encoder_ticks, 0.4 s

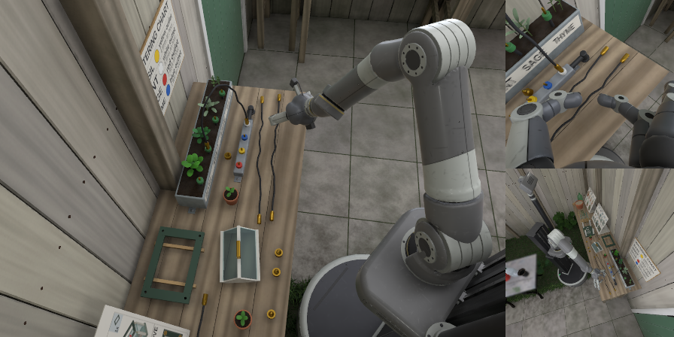R joints 30 37 10 118 -34 -18 128, 671 -175 101, 65 0 -76, -22 -96 -19, 24, tips 0 -25 158, 30 124 157, 0 23 160, -30 124 157. Torso joints 796. Base. Camera 164 471 1150, 36 -35 -87, -73 -68 -3
2394,2467,2158,3396,1662,1839,3500,24,0,-25,158,30,124,157,0,23,160,-30,124,157,796,0,0,2048

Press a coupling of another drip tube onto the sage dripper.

2199,2549,2000,3202,1784,2072,3489,25,0,-25,158,30,125,157,0,23,160,-30,124,157,796,0,0,2048
